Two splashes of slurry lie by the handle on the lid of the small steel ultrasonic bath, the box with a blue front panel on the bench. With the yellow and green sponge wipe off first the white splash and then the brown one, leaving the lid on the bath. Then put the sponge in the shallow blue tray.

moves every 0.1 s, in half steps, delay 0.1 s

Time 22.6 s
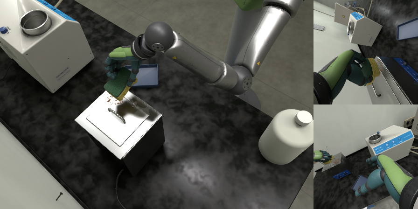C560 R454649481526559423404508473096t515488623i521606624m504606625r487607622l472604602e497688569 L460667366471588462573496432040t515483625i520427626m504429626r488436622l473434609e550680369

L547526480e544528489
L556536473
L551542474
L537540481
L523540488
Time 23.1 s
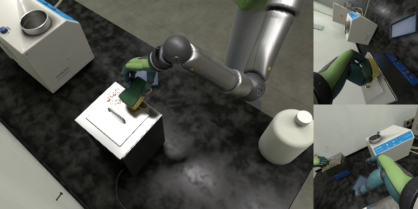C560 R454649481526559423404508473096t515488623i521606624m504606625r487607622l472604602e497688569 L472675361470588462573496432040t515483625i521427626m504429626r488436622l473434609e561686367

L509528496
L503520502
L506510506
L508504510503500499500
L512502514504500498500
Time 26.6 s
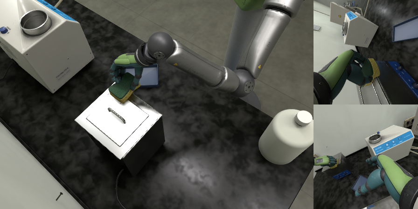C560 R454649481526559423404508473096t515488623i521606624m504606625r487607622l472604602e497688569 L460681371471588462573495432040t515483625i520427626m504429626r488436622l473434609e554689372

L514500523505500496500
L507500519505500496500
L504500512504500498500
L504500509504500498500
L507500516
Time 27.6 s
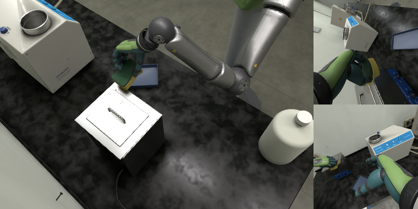C560 R454649481526559423404508473096t515488623i521606624m504606625r487607622l472604602e497687569 L460677383473590465573496432040t515483625i521427626m504429626r488436622l473434609e551689375

L424494475502504504500
L431506468502504504500
L454518472501504505500
L477526479501502505500
L494526487502502504500
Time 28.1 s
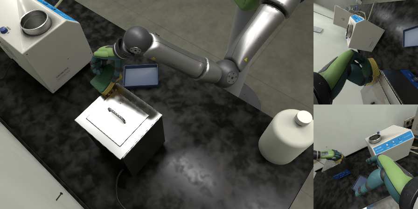C560 R454649481526559423404508473096t515488623i521606624m504606625r487607622l472604602e497687569 L444677377469590468571499430040t515483625i521427626m504429626r488436622l473434609e541682378

L502520497
L511512504
L517504510
L522500518
L525500524
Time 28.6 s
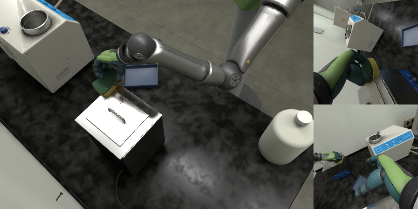C560 R454649481526559423404508473096t515488623i521606624m504606625r487607622l472604602e497688569 L446681377468590470570501429040t515483625i520427626m504429626r488436622l473434609e544685378

L527500528
L529500529
L530500528500498496500e511516504
L529498525500496493500
L519486523497494493500
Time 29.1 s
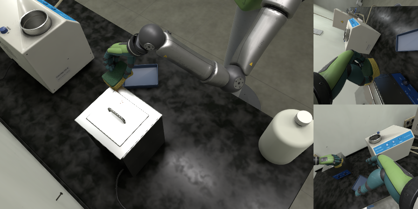C560 R454649481526559423404508473096t515488623i521606624m504606625r487607622l472604602e497688569 L454681385469590469571500430040t515483625i520427626m504429626r488436622l473434609e548689378

L502472515493494496500
L475458503494498499500
L453452493495500501500
L452458490496500502500
L464470490498500503500
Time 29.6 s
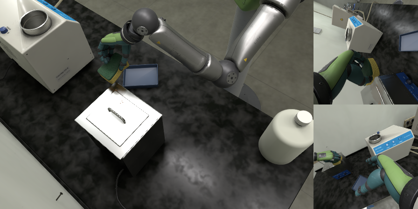C560 R454649481526559423404508473096t515488623i521606624m504606625r487607622l472604602e497687569 L449672386472589464573495432040t515483625i521427626m504429626r488436622l473434609e541683379

L479482492498500503500
L488492497
hold
L498498499
hold
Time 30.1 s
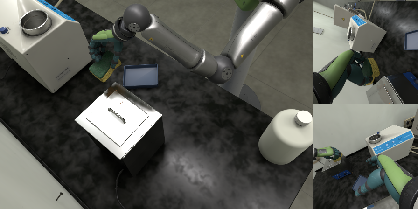C560 R454649481526559423404508473096t515488623i521606624m504606625r487607622l472604602e497687569 L444668385471588463573496432040t515483625i521427626m504429626r488436622l473434609e537678380

hold
L515506479
L533512457
L543520440
L547526435
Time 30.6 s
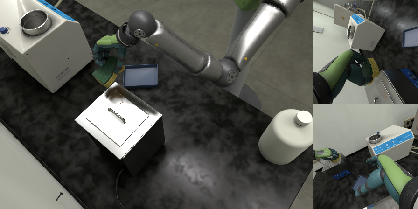C560 R454649481526559423404508473096t515488623i521606624m504606625r487607622l472604602e497688569 L449670379470588463573496432040t515483625i521427626m504429626r488436622l473434609e540680377

L547530435
L544532443
L535534458
L525532473
L514524488
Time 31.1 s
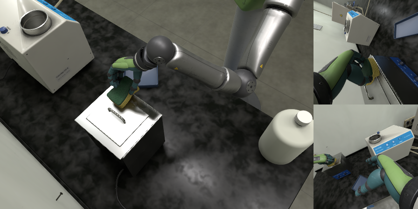C560 R454649481526559423404508473096t515488623i521606624m504606625r487607622l472604602e497688569 L460678364470588463573496432040t515483625i521427626m504429626r488436622l473434609e554685370

L509516496
L509508508
L514502515e506512506
L517500526
L519500535501498498500
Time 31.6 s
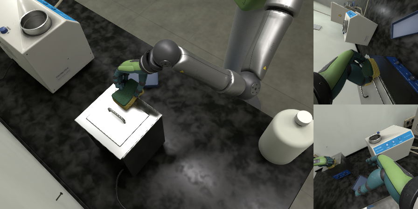C560 R454649481526559423404508473096t515488623i521606624m504606625r487607622l472604602e497688569 L464681365470588463573496432040t515483625i520427626m504429626r488436622l473434609e558688369

L517502538
L513502541504500498500
L505500534506502494500
L497500524506500494500
L486500512505500496500
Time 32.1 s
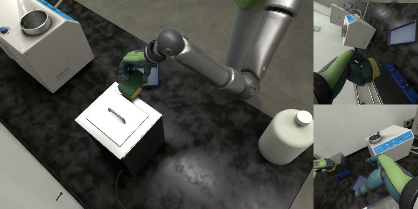C560 R454649481526559423404508473096t515488623i521606624m504606625r487607622l472604602e497688569 L467681375473590465573496432040t515483625i520427626m504429626r488436622l473434609e559691371

L478502505
L475502506
L475500511
L476500516
L476500520
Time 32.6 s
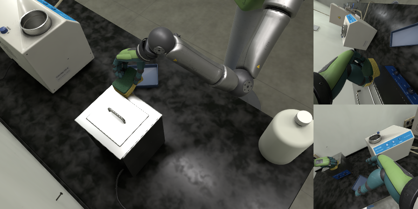C560 R454649481526559423404508473096t515488623i521606624m504606625r487607622l472604602e497687569 L461681378474591466573496432040t515483625i520427626m504429626r488436622l473434609e554689373

L478496522499500502500
L481490524498500503500
L478476524494500506500
L474460519494500506500
L468456511495500504500
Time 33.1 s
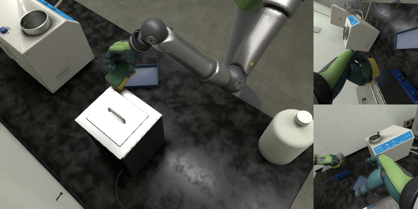C560 R454649481526559423404508473096t515488623i521606624m504606625r487607622l472604602e497687569 L455678384471589464573496432040t515483625i521427626m504429626r488436622l473434609e548688376

L466456503
L475466499
L485478498
L490488497
hold
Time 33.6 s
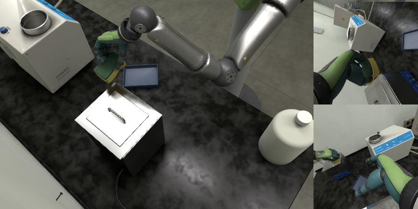C560 R454649481526559423404508473096t515488623i521606624m504606625r487607622l472604602e497687569 L448669384471588463574496432040t515483625i521427626m504429626r488436622l473434609e540680378

L498498499
hold
hold
hold
L498524492503502499500
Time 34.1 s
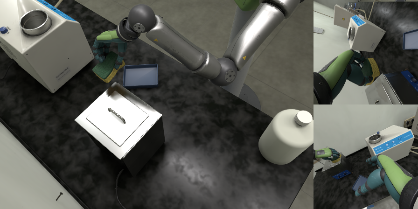C560 R454649481526559423404508473096t515488623i521606624m504606625r487607622l472604602e497688569 L448668384470588463574496432040t515483625i521427626m504429626r488436622l473434609e539679378

L496548484506504501500
L499556478508504502500
L502550480508506502500
L506534487506504501500
L507520492
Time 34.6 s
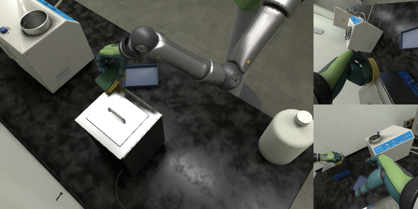C560 R454649481526559423404508473096t515488623i521606624m504606625r487607622l472604602e497688569 L448680380468590469571501429040t515483625i521427626m504429626r488436622l473434609e544685378

L512508500
L513502506
L515500514
L516496524
L511494537500498500500e497512512
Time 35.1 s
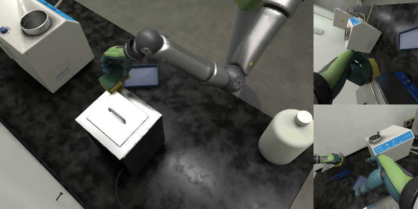C560 R454649481526559423404508473096t515488623i521606624m504606625r487607622l472604602e497688569 L451681382468590469571501429040t515483625i521427626m504429626r488436622l473434609e547688377

L504494547
L500498558499496502500
L499510560498494503500
L496538553
L494566541499496502500
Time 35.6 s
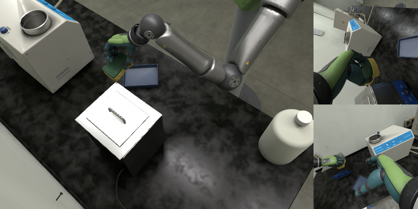C560 R454649481526559423404508473096t515488623i521606624m504606625r487607622l472604602e497688569 L452682395467588467573501432040t515483625i521427626m504429626r488436622l473434609e546691381

L493588519
L493598500
L491600488
L490604485501500503500
L490600485501498503500
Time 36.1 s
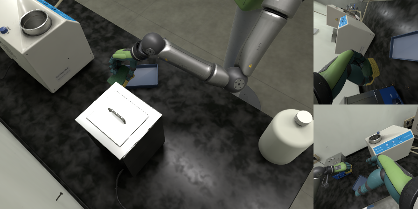C560 R454649481526559423404508473096t515488623i521606624m504606625r487607622l472604602e497687569 L450705398468588466574501433040t515483625i521427626m504429626r488436622l473434609e554702385

L493600484e528532519
L493598484
L494590487501500503500
L497570486
L501556487
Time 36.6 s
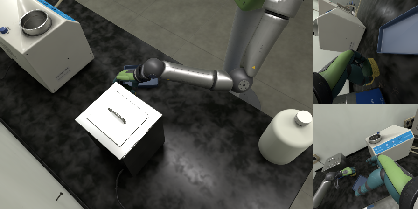C560 R454649481526559423404508473096t515488623i521606624m504606625r487607622l472604602e497688569 L447734393466588466574503433040t515483625i521427626m504429626r488436622l473434609e561709389

L500546488
L502540489
L501524494
L502510497
L507504497
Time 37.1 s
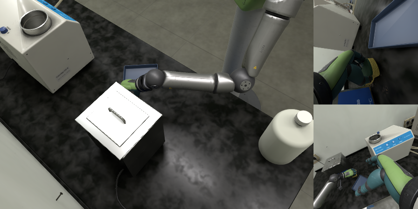C560 R454649481526559423404508473096t515488623i521606624m504606625r487607622l472604602e497688569 L448744391466588466574503433040t515483625i521427626m504429626r488436622l473434609e563711390

L513504498
L519502507
L524500514500504500500
L528500515500506500500
L532502510501508498500
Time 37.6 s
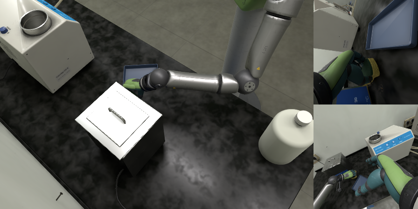C560 R454649481526559423404508473096t515488623i521606624m504606625r487607622l472604602e497688569 L452744392465588467573503431040t515483625i521427626m504429626r488436622l473434609e567712390

L534500497499508497500
L535500484498506496500
L538500479
L542500481
L544500489
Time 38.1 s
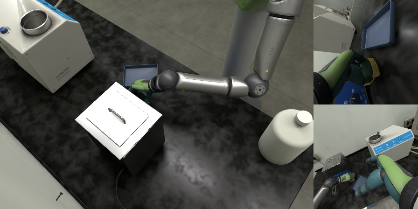C560 R454649481526559423404508473096t515488623i521606624m504606625r487607622l472604602e497688569 L462744390465588468569501428040t515483625i521427626m504429626r488436622l473434609e575712385

L542502500e543506495
L540500510
L537496520
L524476522498498499500
L509452520497496498500
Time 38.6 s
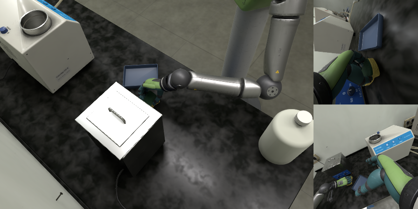C560 R454649481526559423404508473096t515488623i521606624m504606625r487607622l472604602e497688569 L473743392466588467569501428040t515483625i521427626m504429626r488436622l473434609e586713383

L500440519497494498500
L495442520497490498500
L494464513497492498500
hold
hold
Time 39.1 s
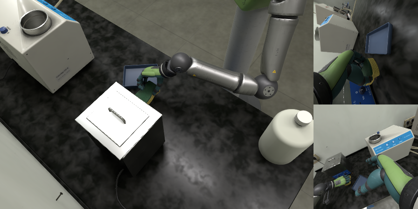C560 R454649481526559423404508473096t515488623i521606624m504606625r487607622l472604602e497688569 L473731396469587462574497433040t515483625i521427626m504429626r488436622l473434609e583712383

L499500502
hold
hold
hold
L493498515499490502500
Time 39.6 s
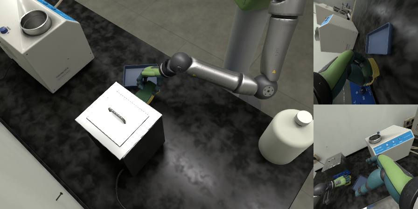C560 R454649481526559423404508473096t515488623i521606624m504606625r487607622l472604602e497687569 L473731396469587462574497433040t515483625i521427626m504429626r488436622l473434609e583712383

L486494531496480502500
L477492547496472502500
L471492552496466502500
L470494557496464502500
L469498559495462501500
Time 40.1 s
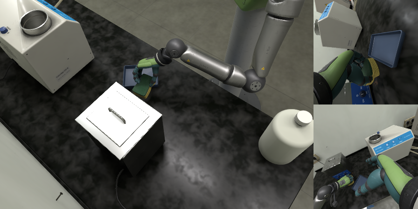C560 R454649481526559423404508473096t515488623i521606624m504606625r487607622l472604602e497687569 L468730406477585453588497452040t515483625i521427626m504429626r488436622l473434609e576717394

L469502559495462501500
L469502559493464503500e446500554
L469502559493466503500e440486529
L468504558496464502500e433478525
L472512553496468502500e442480530
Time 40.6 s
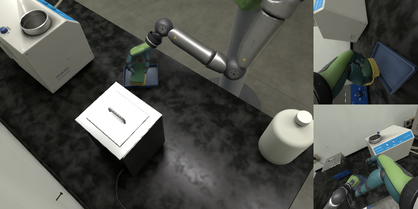C560 R454649481526559423404508473096t515488623i521606624m504606625r487607622l472604602e497687569 L460730422493582444599498485040t515483625i521427626m504429626r488436622l473434609e561719411

L477520547496474502500e457486540
L483534532499484502500
L491544518500494500500
L496546507
L498540503500500500500
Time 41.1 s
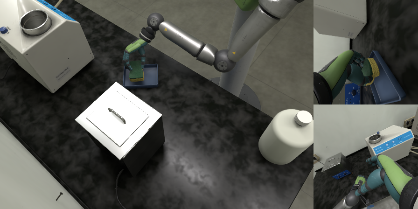C560 R454649481526559423404508473096t515488623i521606624m504606625r487607622l472604602e497687569 L456737431501581441600500502040t515483625i521427626m504429626r488436622l473434609e552717420

L501534503
L502526501
L500516500
L500508500
L500506500
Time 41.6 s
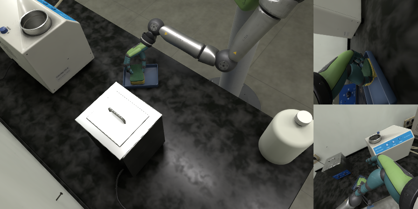C560 R454649481526559423404508473096t515488623i521606624m504606625r487607622l472604602e497688569 L456745431501581441600500502040t515483625i520427626m504429626r488436622l473434609e553718421

hold
hold
hold
Lt500495500i501502500m500501500r500498500l500498501
L501502498t500503500i501493500m500492500r500487501l499489502
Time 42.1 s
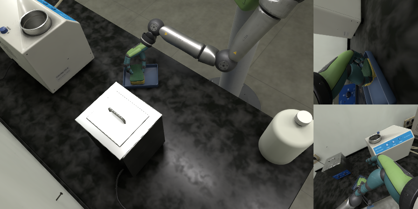C560 R454649481526559423404508473096t515488623i521606624m504606625r487607622l472604602e497688569 L455745431501581441600500502041t515484625i520427626m504429626r488436622l472434609e553718421

Lt500512500i500484500m500483500r500477501l499479500
Lt501514499i500482499m500483499r500475500l500475497
Lt501512499i500486499m501484498r500483499
Lt501507499i500494499m501492498
Lt500502500i500499500m500498500r500497499
